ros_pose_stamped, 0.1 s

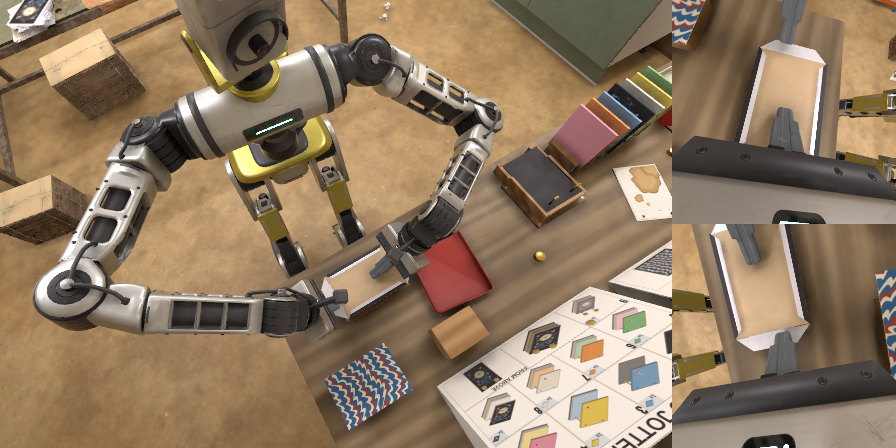R 424 -38 55, -4 40 -91, 100 10 0, 0. L 395 83 48, 7 -64 -76, -99 -10 0, 0. Base. Camera 551 -19 806, -38 8 -92, 40 91 -8
right_pose: {position: {x: 0.4241, y: -0.0384, z: 0.0549}, orientation: {x: -0.658, y: -0.724, z: -0.140, w: 0.153}}
right_gripper: {position: 0.0000}
left_pose: {position: {x: 0.3949, y: 0.0827, z: 0.0479}, orientation: {x: 0.696, y: -0.630, z: 0.256, w: 0.231}}
left_gripper: {position: 0.0000}
base: {forward: 0.0000, left: 0.0000, turn_left: 0.000}

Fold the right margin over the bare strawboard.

right_pose: {position: {x: 0.4102, y: -0.0663, z: 0.0465}, orientation: {x: -0.658, y: -0.725, z: -0.137, w: 0.154}}
left_pose: {position: {x: 0.3945, y: 0.0817, z: 0.0438}, orientation: {x: 0.698, y: -0.630, z: 0.252, w: 0.230}}
base: {forward: -0.0002, left: 0.0000, turn_left: 0.000}
